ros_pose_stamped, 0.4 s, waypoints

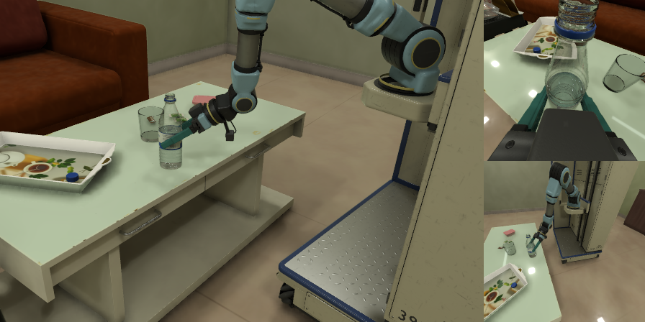R 538 -600 83, 51 -63 -58, -78 -62 -1, 57. Camera 1264 295 630, -67 -57 -47, -67 74 6
pose: {position: {x: 0.5378, y: -0.5996, z: 0.0825}, orientation: {x: 0.798, y: -0.390, z: 0.416, w: 0.194}}
gripper: {position: 0.0572}

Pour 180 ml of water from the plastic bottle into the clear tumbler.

pose: {position: {x: 0.5370, y: -0.6000, z: 0.0876}, orientation: {x: 0.798, y: -0.390, z: 0.416, w: 0.194}}
gripper: {position: 0.0536}
